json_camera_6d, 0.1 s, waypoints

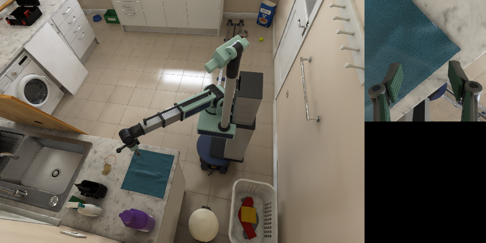R -314 206 1393, 10 52 85, -52 -70 49, 60. Base. Camera 1323, -10 -52 -85
{"arm": {"position": [-0.314, 0.206, 1.393], "rotation": [-0.847, 0.492, -0.203, -0.523, -0.696, 0.492], "gripper": 0.060}, "base": [0.000, 0.000, 0.000]}

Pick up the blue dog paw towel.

{"arm": {"position": [-0.313, 0.214, 1.406], "rotation": [-0.847, 0.493, -0.198, -0.520, -0.695, 0.496], "gripper": 0.060}, "base": [0.000, -0.001, 0.000]}
